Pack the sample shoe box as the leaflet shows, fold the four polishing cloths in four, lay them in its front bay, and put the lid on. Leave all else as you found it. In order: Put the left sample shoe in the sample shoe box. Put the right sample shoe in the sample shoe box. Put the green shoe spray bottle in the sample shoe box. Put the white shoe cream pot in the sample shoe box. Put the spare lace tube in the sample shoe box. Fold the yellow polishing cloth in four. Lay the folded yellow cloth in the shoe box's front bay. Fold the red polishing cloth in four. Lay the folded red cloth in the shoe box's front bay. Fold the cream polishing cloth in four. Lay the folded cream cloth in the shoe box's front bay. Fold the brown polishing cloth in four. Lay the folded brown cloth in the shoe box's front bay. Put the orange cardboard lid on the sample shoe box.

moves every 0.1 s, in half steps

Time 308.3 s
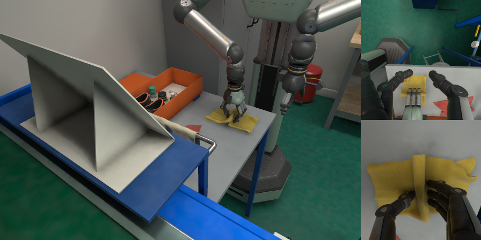C538 R551673478502600499584498447024t500479644i523521646m500521646r477521646e499564519 L593635439500600500439500421034t500526645i523398629m500475647r477397629e655526428

Rt500496501i500501500m500502500r500501500
Ri500501500m500501500
Rt500500501i500498500m500498500r500498500
R498502504t500503500m500499500
Rt500508498i500496499m500496499r500496499
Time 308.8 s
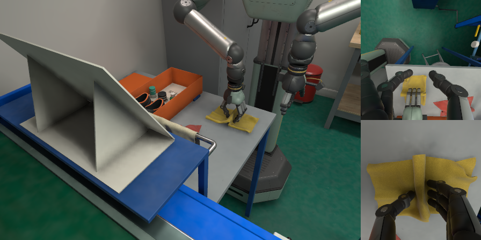C538 R551673478502600499585498447025t500479645i523521646m500521646r477521647e499564519 L593636439500600500439500421034t500526645i523398629m500475647r477397629e655526428

Rt500513495i500494498m500494498r500493498
Ri500494498m500494498r500493498
R499502502t500508497i500495499m500495499
Rt500505499i500496500r500497500
R501502503t500503500m500498500r500498500
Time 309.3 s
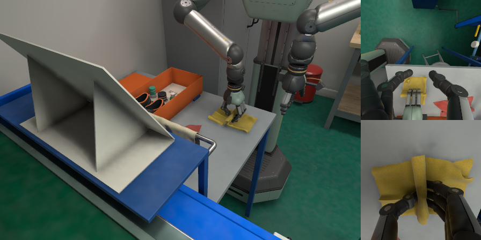C538 R551673478502600499584498447006t500490641i523514645m500514644r477514645e499564519 L593635439500600500439500421034t500526645i523398629m500475647r477397629e655526428

Rt500501500
Rt500499501i500500501m500500501r500500501
Rt500500501i500499501m500499501r500499501
hold
Rt500504499i500498500m500498500r500497500
R497504505t500505498i500497499m500497499r500496499
Rt500505498i500496499m500496499
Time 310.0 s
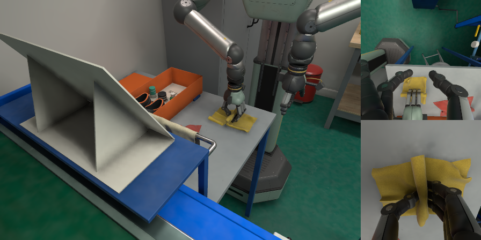C538 R551673477502600499584497447003t500492642i523512645m500512645r477511645e499564519 L593636439500600500439500421034t500526645i523398629m500475647r477397629e655526428

Rt500505498r500497499
hold
hold
hold
hold
R500502504
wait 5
R498500504
hold
Ri500498500r500498500
Rt500505499
hold
Rt500505498m500495499r500497499
R501500503t500506498i500497499
hold
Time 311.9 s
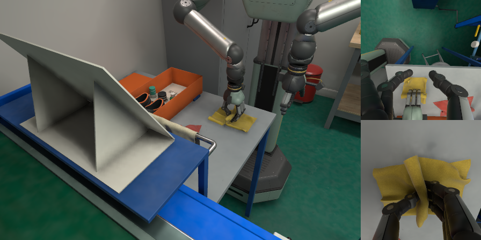C538 R551673478502600499584498447002t500493642i523509645m500512645r477509645e499564519 L593635439500600500439500421034t500526645i523398629m500475647r477397629e655526428

Rm500494499r500497499
hold
Rr500497499
Ri500497499r500497499
Rt500507497m500494498
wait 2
R500494504
R500484504
R501474503
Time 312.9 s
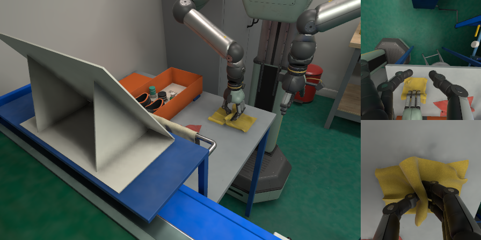C538 R551671478502600499584498447001t500493642i523507645m500512646r477508645e499564519 L593636439500600500439500421034t500526645i523398629m500475647r477397629e655527428

R501466503r500497500
R499460502501502503500
R501456503m500493498
R501454503
R500454504t500507497i500497500r500498499
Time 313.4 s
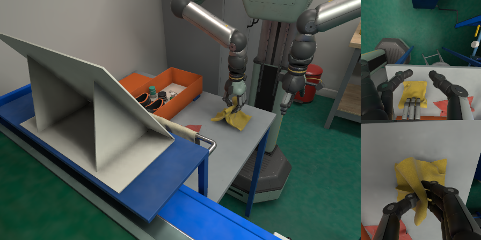C538 R551660478501600499584499446001t500493642i523507645m500512646r477506645e497558519 L593635439500600500439500421034t500526645i523398629m500475647r477397629e655526428

R499454502501502503500e498458490
R499456502r500498499e504446484
R500456504t500508497m500492497r500498499e500454491
R499456506502502501500i500498499e496466498
R493458510e492458503
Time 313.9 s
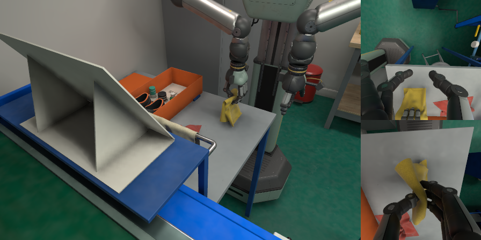C538 R551648478499600500583501444001t500494643i523506645m500512647r477506645e497547517 L593635439500600500439500421034t500526645i523398629m500475647r477397629e655526428

R488458514r500497499e491452504
R485458519500502500500e484456510
R484460521i500497499m500491497
R483464523
R483462520e485460517
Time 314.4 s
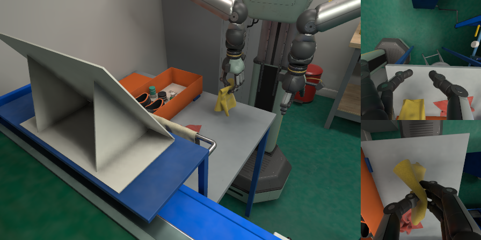C538 R546637483499600500583501444002t500494643i523505645m500513647r477505645e492536520 L593635439500600500439500421034t500526645i523398629m500475647r477397629e655527428

R482466522t500508496e484452519
R481468524500502500500e484462521
R480470526
R477470526
R477472526
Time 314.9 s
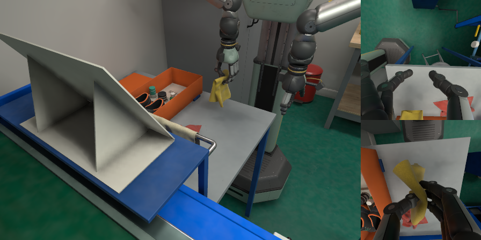C538 R541629489499600500582500443002t500494643i523505645m500513647r477505645e487526527 L593635439500600500439500421034t500526645i523398629m500475647r477397629e655527428

R474474527500502500500
R474476527e482468531
R477480526e489462526
R483486520e492472520
R487490516
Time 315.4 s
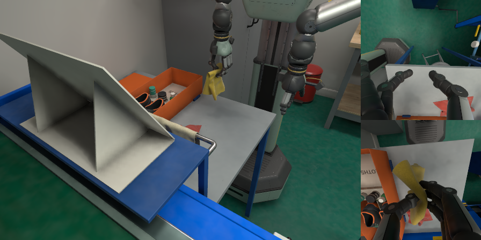C538 R535624495499600500582500442002t500494643i523505645m500513647r477505645e483519535 L593635439500600500439500421034t500526645i523398629m500475647r477397629e655526428

hold
hold
hold
hold
hold
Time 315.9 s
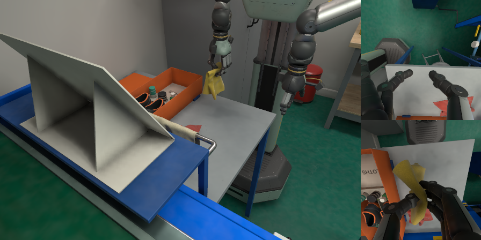C538 R534623495499600500582500442002t500494643i523505645m500513647r477505645e482518536 L593636439500600500439500421034t500526645i523398629m500475647r477397629e655526428

hold
hold
hold
hold
hold
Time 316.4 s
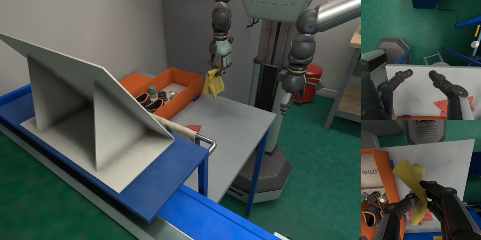C538 R534623495499600500582500442002t500494643i523505645m500513647r477505645e482518536 L593635439500600500439500421034t500526645i523398629m500475647r477397629e655526428

hold
hold
R493492510
R487486516
R479482523
R472478528
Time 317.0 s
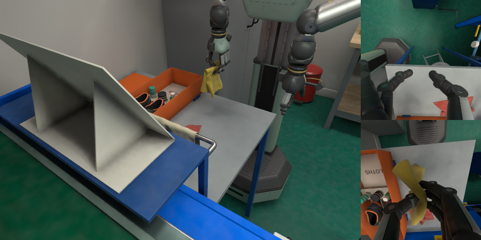C538 R532621498499600500582500442002t500494643i523505645m500513647r477505645e480517540 L593636439500600500439500421034t500526645i523398629m500475647r477397629e655526428

R466476534501500498500
R464478538
R462486539
R460494538e481494553
R456498540
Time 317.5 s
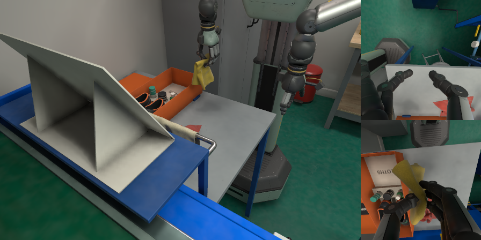C538 R521617507500600500582500442002t500494643i523505645m500513647r477505645e474515555 L593635440500600500439500421034t500526645i523398629m500475647r477397629e655527428

R455498542
R455498544
R455498544
R458500541
R464500538
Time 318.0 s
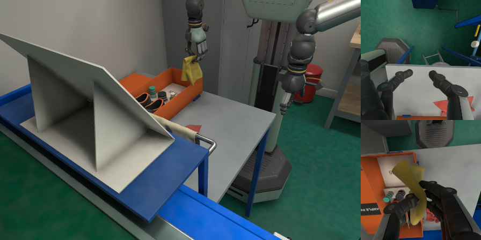C538 R509617518500600500582500442002t500494643i523505645m500513647r477505645e469518574 L593635440500600500439500421034t500526645i523398629m500475647r477397629e655527428

R469502533
R472510528e497508537
R477528522
R481546519
R488556514
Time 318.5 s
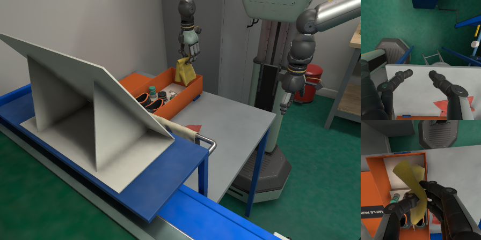C538 R501623525500600500582500442002t500494643i523505645m500513647r477505645e467522584 L593635440500600499439500421034t500526645i523398629m500475647r477397629e655527428

R494556508
R500556504
R504554502
R504548500
R503544499e498536487
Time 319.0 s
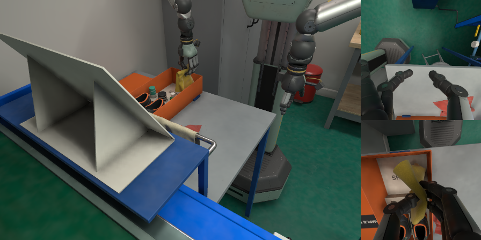C538 R500638526500600501582500442002t500494643i523505645m500513647r477505645e466530581 L593635440500600499439500421034t500526645i523398629m500475647r477397629e655527428

R505534498
R504524500
hold
R502502501
hold
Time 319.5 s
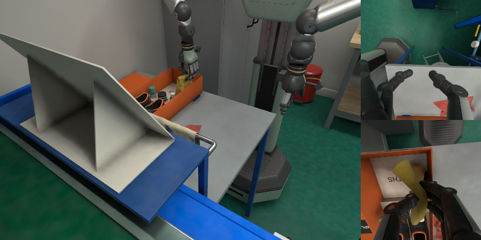C538 R501644526500600500582500442002t500494643i523505645m500513647r477505645e466535579 L593635440500600499439500421034t500526645i523398629m500475647r477397629e655526428

hold
hold
hold
hold
hold
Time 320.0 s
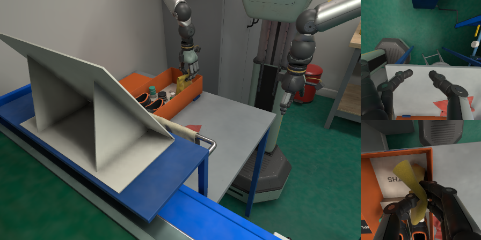C538 R501644526500600500582500442002t500494643i523505645m500513647r477505645e466535579 L593635440500600499439500421034t500526645i523398629m500475647r477397629e655526428

hold
hold
hold
Rt500506498i500499500m500492498r500499500
Rt500504498i500501500m500493498r500500501
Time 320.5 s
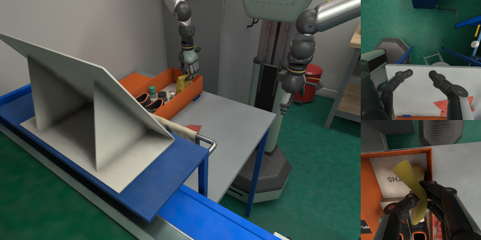C538 R501644526500600500582500442002t500494643i523505645m500513647r477505645e466535579 L593635440500600499439500421034t500526645i523398629m500475647r477397629e655526428

Rt500503499
hold
Rt500503499m500494498r500500499
Rt500502499
hold
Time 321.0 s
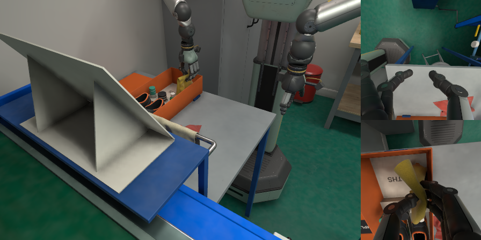C538 R501644526500600500582500442002t500493643i523507645m500512647r477507645e466535579 L593635440500600499439500421034t500526645i523398629m500475647r477397629e655526428

hold
Rr500500501
Ri500500501m500495499
hold
hold
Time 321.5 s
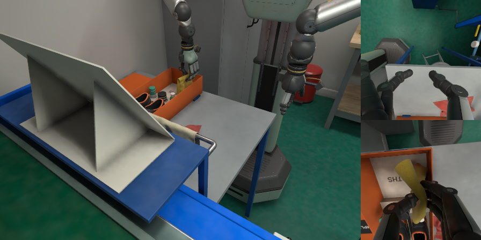C538 R501644526500600500582500442002t500493644i523508646m500512647r477508646e466535579 L593635440500600499439500421034t500526645i523398629m500475647r477397629e655526428

hold
Ri500499499
hold
hold
hold
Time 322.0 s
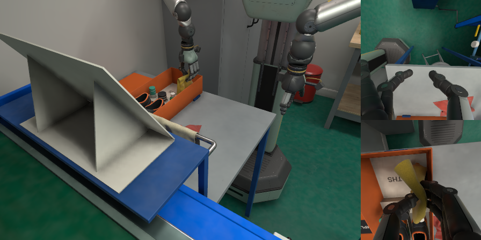C538 R501644526500600500582500442002t500492644i523507646m500512648r477507646e466535579 L593635440500600499439500421034t500526645i523398629m500475647r477397629e655526428

hold
hold
hold
hold
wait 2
R501502503500498500500m500495498r500499499
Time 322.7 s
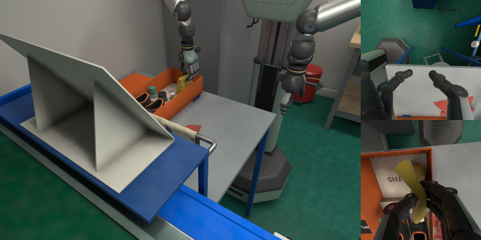C538 R501644526500600500582500442002t500492644i523507646m500512648r477507646e466535579 L593635440500600499439500421034t500526645i523398629m500475647r477397629e655526428

R500508504500494500500t500503499i500499500
R497512505500492500500
R494512508500490500500
R487510511499490502500r500499500
R484506514499492502500e499514524
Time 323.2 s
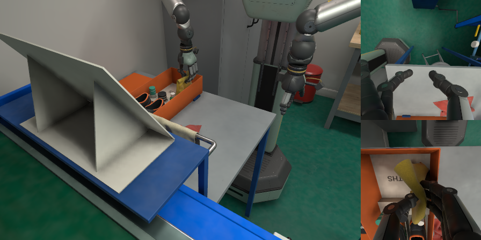C538 R499647527500600500586500448002t500492644i523507646m500511647r477507646e466537581 L593635439500600500439500421034t500526645i523398629m500475647r477397629e655526428

R481504515500494500500e498518530
R479504518500494500500
R480504517498494499500
R483506516498496499500
R483508516499498497500
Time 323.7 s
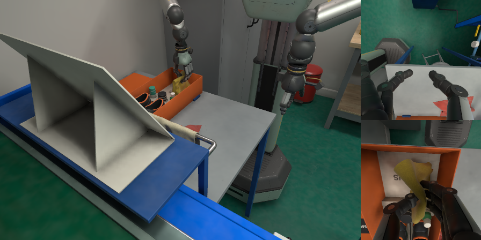C538 R493649531501600499588499453002t500492644i523507646m500511647r477507646e466539590 L593635440500600499439500421034t500526645i523398629m500475647r477397629e655526428

R483508516497500496500
R483510516497502496500
R484512514497502496500
R485512512497502496500
R487510511496502498500
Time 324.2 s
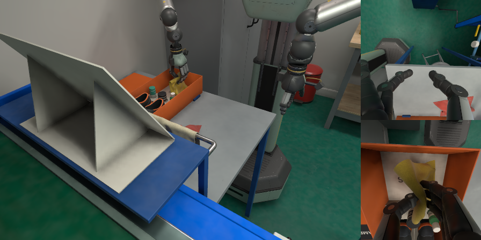C538 R488652535504600497588495452002t500492644i523507646m500511647r477507646e467541597 L593635440500600499439500421034t500526645i523398629m500475647r477397629e655526428

R491508509496500498500
R495506506
R498502504
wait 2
R502498501
hold
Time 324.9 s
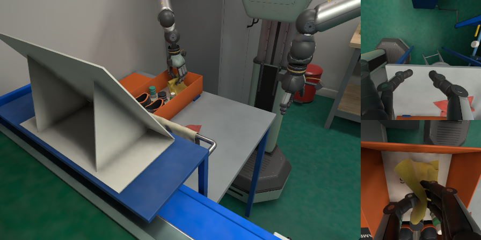C538 R487654536505600496588493452002t500492644i523507646m500511647r477507646e468541600 L593635440500600499439500421034t500526645i523398629m500475647r477397629e655526428

R498502504
R495506504500502500500
R492510507
R488512510501502498500
R486516513501504498500e503514508
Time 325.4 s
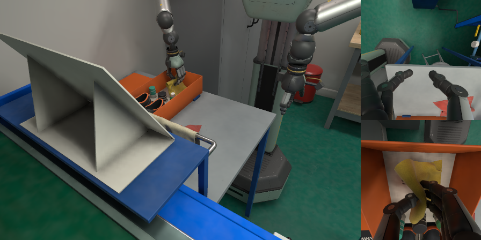C538 R484656537506600496587493451002t500492644i523507646m500511647r477507646e468542601 L593635440500600499439500421034t500526645i523398629m500475647r477397629e655526428

R486518513
R486520513500502500500
R487520511499502502500
R489522512
R490522511501502503500
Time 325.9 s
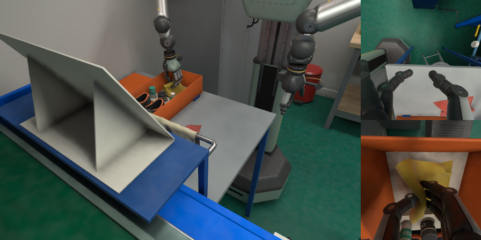C538 R480663541506600496586493449002t500492644i523507646m500511647r477507646e469545603 L593635440500600499439500421034t500526645i523398629m500475647r477397629e655526428

R489520508
R492518507
R495514506500502500500
R497508505
R501504503
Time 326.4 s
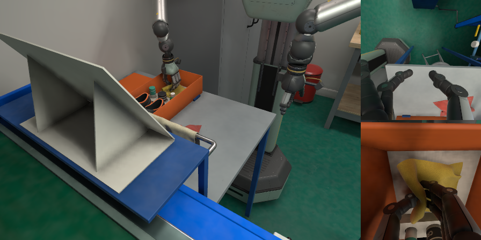C538 R478667542505600497585494448002t500492644i523507646m500511647r477507646e468547602 L593635440500600499439500421034t500526645i523398629m500475647r477397629e655526428

R502500501
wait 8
Rt500502499
Rt500499500i500501500m500497499r500502500
Rt500496501i500504500m500499499r500504500
Rt500495501m500500499
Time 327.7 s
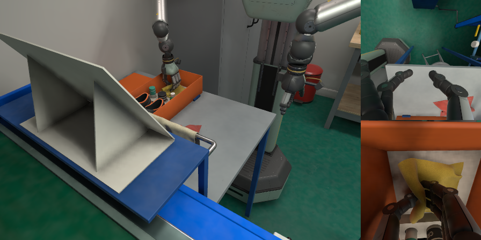C538 R478668542505600497585494448003t500490644i523509646m500511647r477509646e468547602 L593635440500600499439500421034t500526645i523398629m500475647r477397629e655526428

Rt500495501
Rt500497501i500502501r500502501
Rt500496500i500504500m500503500r500504500
Rt500497500i500503500m500503500r500504500
hold
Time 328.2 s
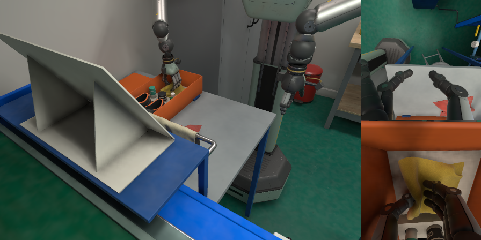C538 R478668542505600497585494448011t500485645i523513646m500513647r477514646e468547602 L593635440500600499439500421034t500526645i523398629m500475647r477397629e655526428

hold
Rt500497500i500503500m500503500r500503500
Rt500497500m500503500
Ri500503500
hold
Rt500497500i500503500m500503500r500503500
Rt500497500i500503500m500503500
Rt500497500m500503500
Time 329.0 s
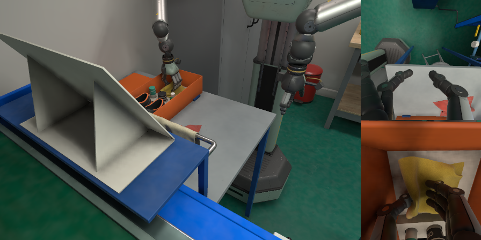C538 R478668542505600497585494448021t500480645i523518646m500518647r477519646e468547602 L593635440500600499439500421034t500526645i523398629m500475647r477397629e655526428

hold
Rt500497500i500503500m500503500r500503500
Rt500497500i500503500m500503500r500504500
Rt500497500
hold
Rt500497500i500503500m500503500r500502500
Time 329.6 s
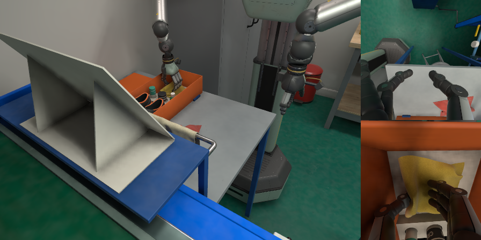C538 R478668542505600497585494448029t500476645i523522646m500523647r477523646e468547602 L593635440500600499439500421034t500526645i523398629m500475647r477397629e655526428

Rt500497500i500504500m500503500r500503500
R504496502501500503500t500497500m500503500
R504494502503500504500t500495500i500504500m500504500r500504500
R503492499503500504500t500497500m500503500
R503488499503500504500t500494500i500505500m500505500r500505500
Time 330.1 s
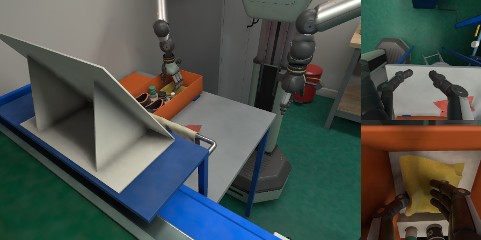C538 R478667542503600498585497448039t500471645i523528646m500528647r477528646e468547601 L593635440500600499439500421034t500526645i523398629m500475647r477397629e655526428

R503488499t500497500i500502500m500502500r500502500
R502492501501500503500t500496500i500504500m500504500r500504500
R502494501
Rr500502500
Rt500498500
Rt500498500
hold
Rt500498500
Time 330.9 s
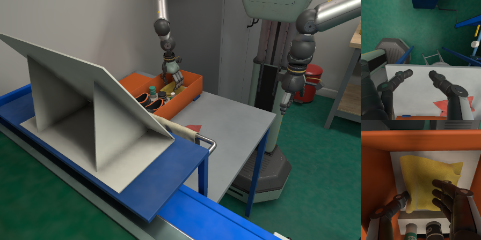C538 R478665542501600499585498448048t500467645i523532646m500532647r477532646e468546601 L593635440500600499439500421034t500526645i523398629m500475647r477397629e655526428

hold
R501498503501500503500t500498499
R498496504505500507500
R497494505508500511500
R496490507510500514500
R496486507513500518500
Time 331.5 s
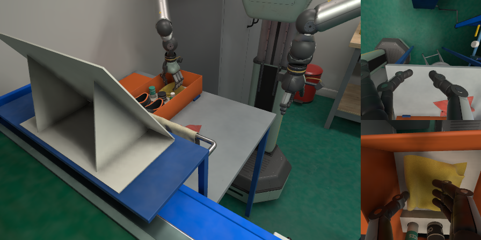C538 R477664543494600504585508448048t500466644i523532646m500532647r477532646e468546597 L593635440500600499439500421034t500526645i523398629m500475647r477397629e655526428

R495480504516500522500t500498500
R495468504513500518500
R498452504508500511500t500500501e496478478
R501444503t500500501i500501500m500501500r500501500
R504446500500498500500
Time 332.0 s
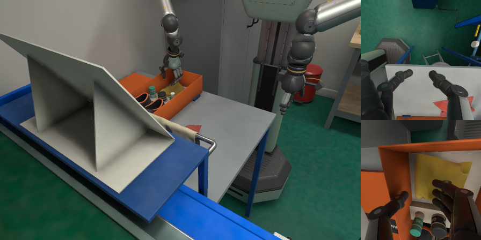C538 R476654544481597513583523449050t500465645i523532646m500532647r477532646e466542591 L593636439500600499439500421034t500526645i523398629m500475647r477397629e655527428

R506448497498498495500t500499500i500502500m500502500r500503500
R507450490497498494500i500502500m500502500
R513452484497498494500t500497500i500503500m500503500r500503500
R516452479496498491500
R517454475496498491500t500497500i500503500m500503500r500503500
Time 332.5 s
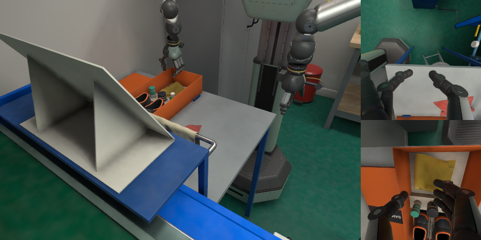C538 R478641540487599509585516451054t500463645i523535646m500535647r477535646e467538595 L593635440500600499439500421034t500526645i523398629m500475647r477397629e655527428

R520460474497498494500
R519468476496498495500t500498500i500502500m500503500r500503500e498480486
R515476481497498496500m500502500e498482486
R509484487499500497500r500501500e498488486
R506492497e499492488
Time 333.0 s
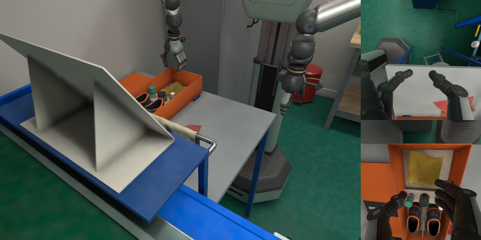C538 R482633534491599506587511451059t500461645i523537646m500538647r477538646e467534593 L593636440500600500439500421034t500526645i523398629m500475647r477397629e655527428

Re499498497
hold
hold
R510496489498498499500t500498500i500502500m500501500r500501500
R518494478
